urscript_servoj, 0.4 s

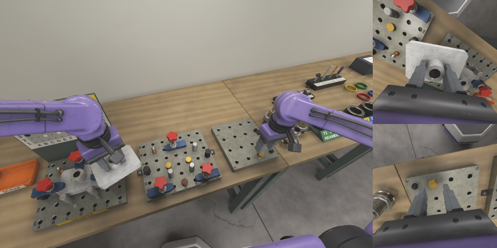R joints 144 83 30 122 -57 -98 58, 406 -357 64, 0 1 -100, -14 99 1, 38. L joints 155 28 30 125 -28 -64 96, 399 162 132, 0 0 -100, -47 88 0, 40. Torso joints 700. Base. Camera 127 -14 587, 64 -11 -76, -17 -99 0
servoj([2.5212, 1.4431, 0.5289, 2.1372, -1.0004, -1.7152, 1.0199]) # right
rq_move(153) # right
servoj([2.7093, 0.4881, 0.5253, 2.1802, -0.4885, -1.1183, 1.6773]) # left
rq_move(147) # left
set_torso([0.700])
set_base([0.000, 0.000, 0.0000])

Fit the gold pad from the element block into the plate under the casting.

servoj([2.4253, 1.4188, 0.4819, 2.1143, -1.1382, -1.5527, 0.9535]) # right
servoj([2.7148, 0.4888, 0.5271, 2.1813, -0.4837, -1.1234, 1.6787]) # left
rq_move(175) # left
